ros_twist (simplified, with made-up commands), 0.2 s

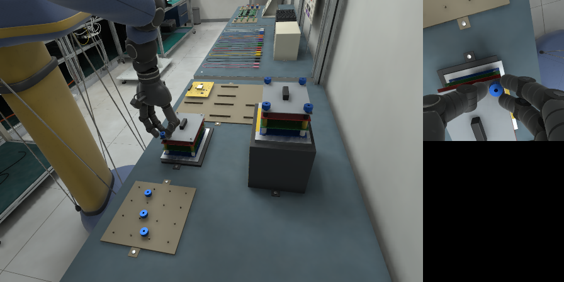R 443 -410 108, 0 1 -100, -81 58 0, 16, tips 0 -20 176, 15 19 178, -15 18 178. Base. Camera 570 -1029 538, 3 78 -62, 99 -10 -7

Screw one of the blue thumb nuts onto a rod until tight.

twist: {linear: {x: 0.002, y: 0.005, z: 0.000}, angular: {x: 0.00, y: -0.01, z: 1.79}}
gripper: {position: 0.015}
thumb: {thumb_x: 0.000, thumb_y: 0.000, thumb_z: 0.000}
index: {index_x: 0.000, index_y: 0.000, index_z: 0.000}
middle: {middle_x: 0.000, middle_y: 0.000, middle_z: 0.000}
cmd_vel: {linear: {x: 0.000, y: 0.000}, angular: {z: 0.00}}
